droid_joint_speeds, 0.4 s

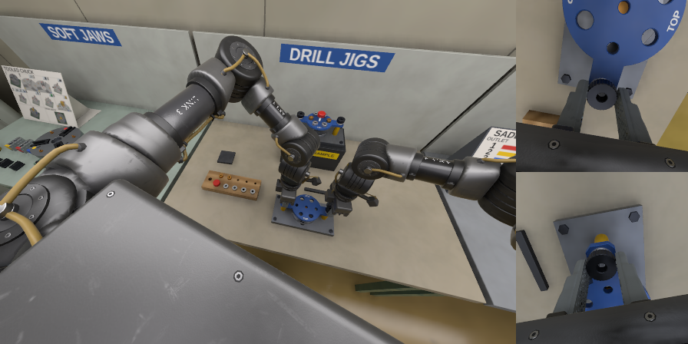R joints 85 10 -109 95 -71 -6 67, 479 -80 103, 0 0 -100, -95 -31 0, 31. L joints 96 5 -127 107 -53 -4 -66, 435 82 103, 0 -1 -100, -96 -27 0, 31. Torso joints 823. Base. Head 28 54. Camera 115 35 709, 52 28 -81, 47 -88 0

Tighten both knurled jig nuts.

[0.01, 0.01, 0.00, 0.00, 0.02, 0.02, 1.73, 1.00, -0.03, 0.03, 0.07, 0.01, -0.08, -0.03, -1.88, 1.00, -0.003, 0.000, 0.000, 0.000, 0.00, 0.00]
